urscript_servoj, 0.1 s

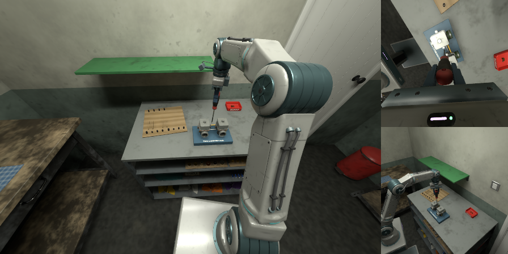R joints -1 23 15 77 -6 82 115, 577 105 305, -1 0 -100, 99 -16 -1, 31. Torso joints 510. Camera 4 161 672, 69 9 -72, 13 -99 0
servoj([-0.0216, 0.3937, 0.2556, 1.3478, -0.0967, 1.4225, 2.0066])
rq_move(183)
set_torso([0.510])

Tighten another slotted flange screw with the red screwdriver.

servoj([0.0734, 0.3937, 0.3730, 1.3556, -0.1360, 1.4202, 1.5646])
rq_move(202)
set_torso([0.508])
